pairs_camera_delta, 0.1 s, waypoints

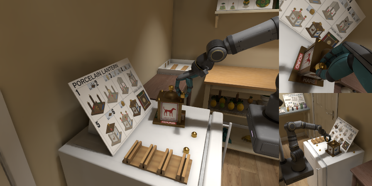R 185 5 738, 3 92 40, -79 -22 58, 14, tips 13 25 104, 17 53 105, 3 51 105. Base. Camera 459, -3 -92 -40

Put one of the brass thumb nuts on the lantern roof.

position x=-5 y=+1 z=+5 rotation rx=-1.2 ry=-31.1 rz=-13.3 grip=-14 thumb thumb_x=+1 thumb_y=+9 thumb_z=-2 index index_x=+0 index_y=-7 index_z=-2 middle middle_x=+0 middle_y=-3 middle_z=-1 | base forward=+0 left=-1 turn_left=+0.0
